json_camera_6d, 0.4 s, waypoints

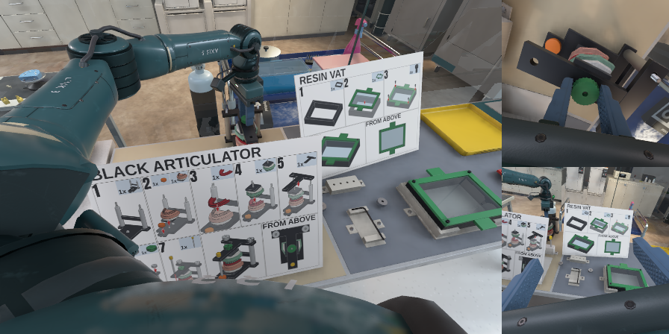R 376 109 97, -24 -58 78, 89 -45 -6, 110. L -13 -143 703, 0 68 73, -45 -65 61, 31. Base. Head 33 47. Camera 1409, 0 -68 -74
{"right": {"position": [0.376, 0.109, 0.097], "rotation": [-0.389, -0.675, -0.627, 0.889, -0.453, -0.064], "gripper": 0.110}, "left": {"position": [-0.013, -0.143, 0.703], "rotation": [-0.893, 0.334, -0.303, -0.450, -0.655, 0.607], "gripper": 0.031}, "base": [0.000, 0.000, 0.000], "head": [0.578, 0.828]}

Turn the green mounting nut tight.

{"right": {"position": [0.376, 0.109, 0.097], "rotation": [-0.389, -0.675, -0.627, 0.889, -0.453, -0.064], "gripper": 0.110}, "left": {"position": [-0.013, -0.141, 0.706], "rotation": [-0.938, 0.257, -0.231, -0.346, -0.689, 0.637], "gripper": 0.025}, "base": [0.000, 0.000, 0.000], "head": [0.576, 0.827]}
